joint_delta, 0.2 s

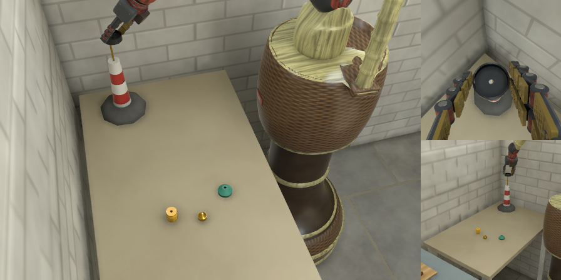R joints 0 4 34 103 -70 26 -76, 640 -112 337, 46 -42 -79, -67 -74 0, 54. Torso joints 321. Camera 575 983 1086, -13 -64 -76, -98 20 1

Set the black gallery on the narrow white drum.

R509515494483504509496491
